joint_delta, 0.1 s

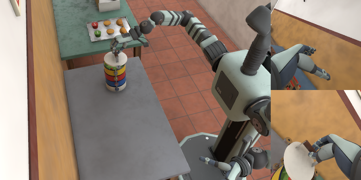R joints 153 88 48 110 44 12 -75, 542 -409 300, 51 3 -86, 86 5 51, 13, tips 13 25 105, 18 51 105, 4 50 105, -10 48 102. L joints 170 12 -55 142 -80 45 15, 458 361 440, 90 -44 1, -43 -88 -21, 81, tips 13 10 103, 18 -89 104, 3 -89 105, -11 -90 102. Torso joints 684. Base. Camera 739 590 1158, -19 -63 -75, -96 29 0

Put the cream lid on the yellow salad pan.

R498524493485505549493487t499514496i500493498m500498499r500497499 B500500500
